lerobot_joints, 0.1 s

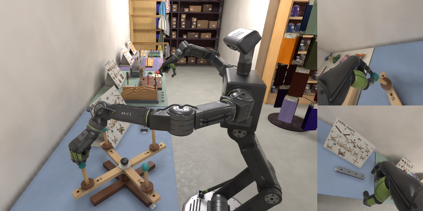R joints 115 65 -90 117 -99 82 -128, 460 -266 375, 1 1 -100, 100 0 1, 39, tips 15 10 115, 15 84 115, 6 43 74, -10 41 66, -21 39 60. L joints 96 51 -101 59 61 -70 70, 622 516 236, 3 1 -100, -57 -82 -2, 0, tips 15 -38 123, 15 -60 126, 6 -44 72, -10 -40 64, -22 -39 58. Torso joints 460. Base. Camera 170 1056 772, 23 -88 -42, -97 -26 1
{"right_j1.pos": 115.2, "right_j2.pos": 65.1, "right_j3.pos": -89.5, "right_j4.pos": 116.7, "right_j5.pos": -99.0, "right_j6.pos": 82.4, "right_j7.pos": -127.7, "right_grip.pos": 40, "right_thumb_x.pos": 15.0, "right_thumb_y.pos": 9.7, "right_thumb_z.pos": 115.2, "right_index_x.pos": 14.8, "right_index_y.pos": 83.7, "right_index_z.pos": 115.5, "right_middle_x.pos": 6.1, "right_middle_y.pos": 43.5, "right_middle_z.pos": 74.5, "right_ring_x.pos": -9.6, "right_ring_y.pos": 40.7, "right_ring_z.pos": 65.8, "right_little_x.pos": -21.4, "right_little_y.pos": 38.7, "right_little_z.pos": 59.7, "left_j1.pos": 96.4, "left_j2.pos": 51.3, "left_j3.pos": -100.7, "left_j4.pos": 58.6, "left_j5.pos": 61.3, "left_j6.pos": -70.2, "left_j7.pos": 69.6, "left_grip.pos": 0, "left_thumb_x.pos": 14.8, "left_thumb_y.pos": -37.9, "left_thumb_z.pos": 123.2, "left_index_x.pos": 15.4, "left_index_y.pos": -60.5, "left_index_z.pos": 125.9, "left_middle_x.pos": 6.2, "left_middle_y.pos": -44.0, "left_middle_z.pos": 72.5, "left_ring_x.pos": -10.0, "left_ring_y.pos": -40.5, "left_ring_z.pos": 64.3, "left_little_x.pos": -21.6, "left_little_y.pos": -39.1, "left_little_z.pos": 58.0, "t1.pos": 460.5, "forward.pos": 0.0, "left.pos": 0.0, "turn_left.pos": 0.0}

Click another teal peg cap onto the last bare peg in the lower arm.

{"right_j1.pos": 115.2, "right_j2.pos": 64.8, "right_j3.pos": -89.5, "right_j4.pos": 116.4, "right_j5.pos": -99.0, "right_j6.pos": 82.5, "right_j7.pos": -127.7, "right_grip.pos": 41, "right_thumb_x.pos": 15.2, "right_thumb_y.pos": 10.6, "right_thumb_z.pos": 114.3, "right_index_x.pos": 14.8, "right_index_y.pos": 83.5, "right_index_z.pos": 115.5, "right_middle_x.pos": 6.1, "right_middle_y.pos": 43.5, "right_middle_z.pos": 74.6, "right_ring_x.pos": -9.6, "right_ring_y.pos": 40.7, "right_ring_z.pos": 65.8, "right_little_x.pos": -21.2, "right_little_y.pos": 38.6, "right_little_z.pos": 59.8, "left_j1.pos": 94.9, "left_j2.pos": 51.1, "left_j3.pos": -101.1, "left_j4.pos": 58.2, "left_j5.pos": 61.7, "left_j6.pos": -69.5, "left_j7.pos": 69.7, "left_grip.pos": 0, "left_thumb_x.pos": 15.1, "left_thumb_y.pos": -41.8, "left_thumb_z.pos": 122.5, "left_index_x.pos": 16.6, "left_index_y.pos": -51.2, "left_index_z.pos": 123.7, "left_middle_x.pos": 6.2, "left_middle_y.pos": -44.0, "left_middle_z.pos": 69.5, "left_ring_x.pos": -10.0, "left_ring_y.pos": -40.4, "left_ring_z.pos": 61.3, "left_little_x.pos": -20.6, "left_little_y.pos": -40.2, "left_little_z.pos": 56.0, "t1.pos": 460.0, "forward.pos": 0.0, "left.pos": 0.0, "turn_left.pos": 0.0}
